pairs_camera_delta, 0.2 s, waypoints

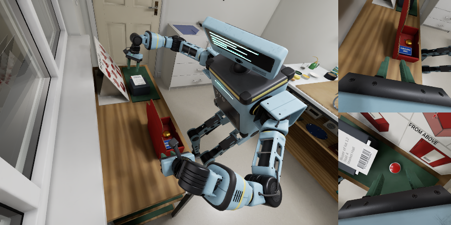R -272 -328 1158, -23 80 56, -90 -39 18, 60. L -5 170 614, -35 -2 94, 93 -14 34, 30. Base. Camera 734, 16 -69 -71

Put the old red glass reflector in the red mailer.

R: position x=-9 y=+26 z=+18 rotation rx=+1.2 ry=-5.2 rz=-5.3 | L: position x=+0 y=+0 z=+0 | base forward=+0 left=+0 turn_left=+0.0
